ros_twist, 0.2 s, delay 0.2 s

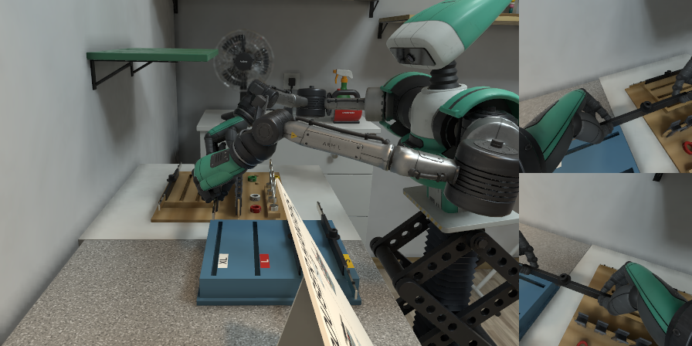R 603 57 116, 0 45 -89, 100 0 0, 0, tips 15 38 124, 16 55 125, 6 45 63, -10 43 56, -22 42 51. L 604 241 115, 0 -48 -87, -100 0 0, 0, tips 15 -37 124, 17 -54 126, 7 -45 63, -10 -42 56, -22 -42 51. Base. Camera 552 1062 421, -4 -95 -30, -100 4 2

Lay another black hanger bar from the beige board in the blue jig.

right_twist: {linear: {x: -0.089, y: 0.207, z: -0.020}, angular: {x: 0.00, y: 0.00, z: 0.00}}
right_gripper: {position: 0.000}
right_thumb: {thumb_x: 0.000, thumb_y: 0.000, thumb_z: 0.000}
right_index: {index_x: 0.000, index_y: 0.000, index_z: 0.000}
right_middle: {middle_x: 0.000, middle_y: 0.000, middle_z: 0.000}
right_ring: {ring_x: 0.000, ring_y: 0.000, ring_z: 0.000}
right_little: {little_x: 0.000, little_y: 0.000, little_z: 0.000}
left_twist: {linear: {x: -0.093, y: 0.206, z: -0.022}, angular: {x: -0.05, y: 0.02, z: 0.03}}
left_gripper: {position: 0.000}
left_thumb: {thumb_x: 0.000, thumb_y: 0.000, thumb_z: 0.000}
left_index: {index_x: 0.000, index_y: 0.000, index_z: 0.000}
left_middle: {middle_x: 0.000, middle_y: 0.000, middle_z: 0.000}
left_ring: {ring_x: 0.000, ring_y: 0.000, ring_z: 0.000}
left_little: {little_x: 0.000, little_y: 0.000, little_z: 0.000}
cmd_vel: {linear: {x: 0.000, y: 0.000}, angular: {z: 0.00}}
